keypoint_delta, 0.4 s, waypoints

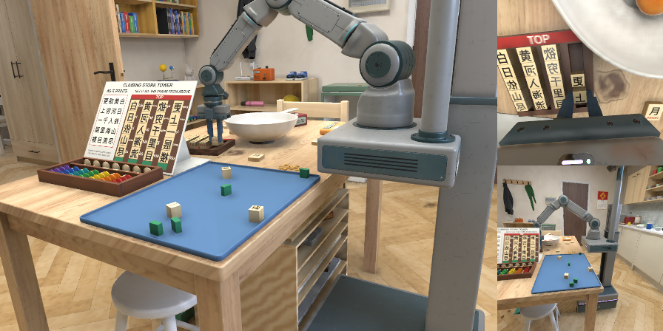R -132 283 1333, 0 100 0, 95 0 -32, 23. Base. Camera 334, -1 28 96, 100 5 0

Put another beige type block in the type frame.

R500515502509500497491500503 B500500500
